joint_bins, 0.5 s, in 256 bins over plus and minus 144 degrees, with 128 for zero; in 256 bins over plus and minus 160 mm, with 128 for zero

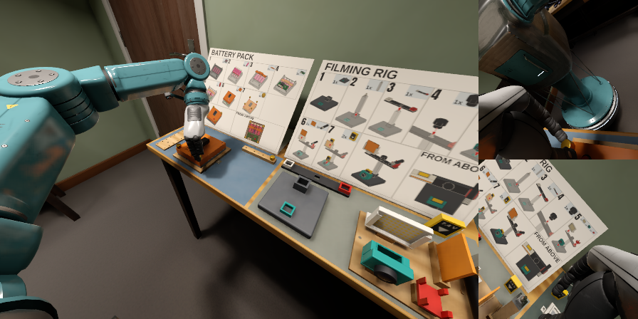R joints 135 75 -68 121 92 -101 46, 478 -332 217, 0 0 -100, 100 0 0, 16, tips 15 25 125, 15 69 126, 6 43 74. L joints 125 46 -104 75 134 -108 -116, 529 290 54, -1 -1 -100, 86 51 -1, 5, tips 16 -32 125, 16 -59 125, 7 -45 63. Torso joints 97. Base. Head 24 41. Camera 249 34 352, 69 31 -66, 41 -91 0

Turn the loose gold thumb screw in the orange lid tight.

128 128 128 128 128 128 128 44 128 128 128 128 128 128 128 128 128 132 138 125 137 131 146 154 34 128 134 129 128 122 129 128 128 130 129 128 128 128 128 128
